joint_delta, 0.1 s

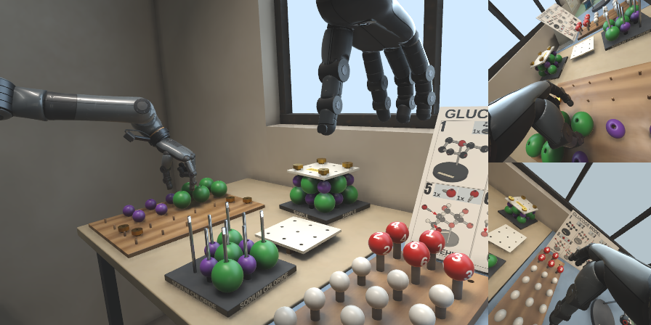R joints -5 135 -15 134 65 -21 72, 502 -340 292, 0 0 -100, 100 0 0, 96, tips 17 -13 122, 29 106 123, 6 107 125, -18 107 121. L joints 25 61 -35 89 88 -51 -38, 587 319 79, -1 -1 -100, -63 77 0, 37, tips 17 -10 124, 27 -82 125, 6 -44 75, -13 -40 67. Torso joints 734. Base. Camera 174 -570 329, 57 80 -20, 80 -59 -8

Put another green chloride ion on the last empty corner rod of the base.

R498500502499501500500500 L501498499498498501501501t500501500i500500500m500500499r500500500 B500500500
